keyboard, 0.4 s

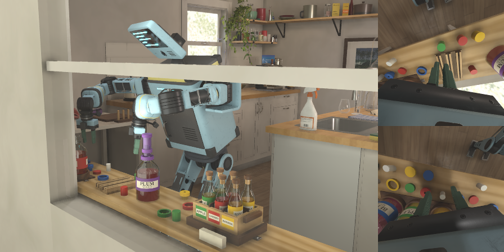R -545 460 2108, 4 99 10, 93 0 -36, 48. L -251 448 1825, -13 99 -4, 25 0 -97, 10. Base. Camera 599, 0 18 98, 100 0 0

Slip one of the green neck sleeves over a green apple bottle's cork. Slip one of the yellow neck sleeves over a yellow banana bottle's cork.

R> a71 f10 w54 i2 e2 L> d7 f64 w6 k1 j3 z37
